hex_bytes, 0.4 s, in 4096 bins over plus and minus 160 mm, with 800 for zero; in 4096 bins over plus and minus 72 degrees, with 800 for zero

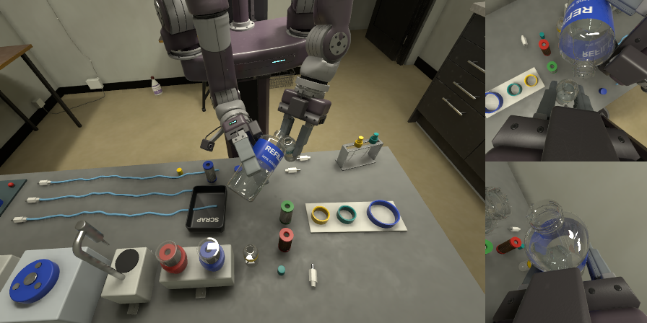R 3 360 277, 31 21 -93, -23 -93 -28, 63. L 83 382 373, -30 88 -37, -78 0 63, 33. Base. Camera 596, -5 75 66, 100 7 0

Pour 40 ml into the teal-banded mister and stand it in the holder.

6966FC74C95E7EDA2C6F976F69D8B886A84D773FFF800800800
